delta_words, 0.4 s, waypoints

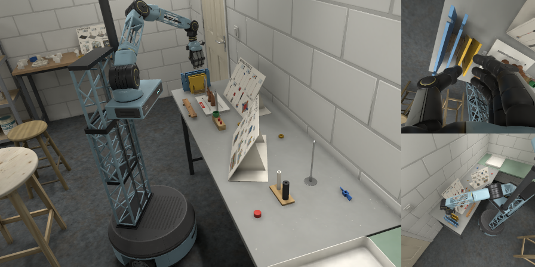R -120 814 2321, 2 99 -11, 61 -10 -79, 20, tips 0 -25 176, 30 18 179, 0 18 178, -30 18 178. Base. Camera 1034, -6 52 85, 99 11 0

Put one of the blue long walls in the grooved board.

R left 17 down 10 away 50 tipnear 1 cw 14 tipright 2 close 5t500504499i500499500m500499500r500499499
